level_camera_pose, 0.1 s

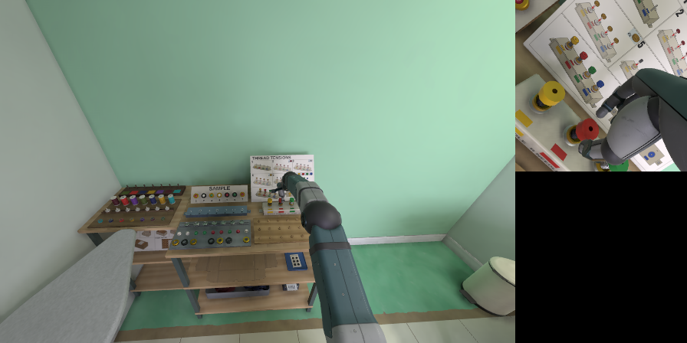R 139 661 780, 7 100 1, -14 0 99, 22, tips 15 21 124, 15 73 125, 6 43 74. Camera 764, 0 52 85, 100 0 0
R535665445507600501486500599022t500500500i500500500m500500500

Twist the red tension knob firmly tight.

R535667445514599504477499597022
